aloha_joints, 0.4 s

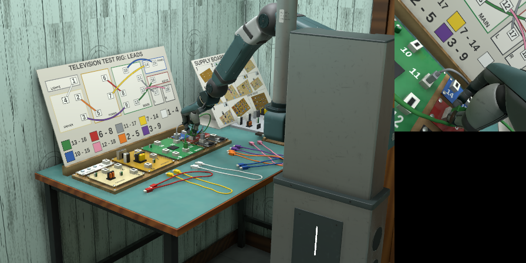R joints -78 66 75 -4 -12, 203 695 51, 14 9 -99, 5 99 9, 2, tips 14 35 124, 16 58 126, 7 45 63. Torso joints 695. Base. Camera -1338 -537 698, 75 58 -31, 62 -79 0
[-1.356, 1.160, 1.304, -0.071, -0.203, 0.02, 0.014, 0.035, 0.124, 0.016, 0.058, 0.126, 0.007, 0.045, 0.063, 0.695, 0.000, 0.000, 0.000]

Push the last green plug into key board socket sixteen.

[-1.354, 1.170, 1.302, -0.081, -0.198, 0.00, 0.017, 0.053, 0.118, 0.019, 0.040, 0.119, 0.007, 0.045, 0.063, 0.694, 0.000, 0.000, 0.000]
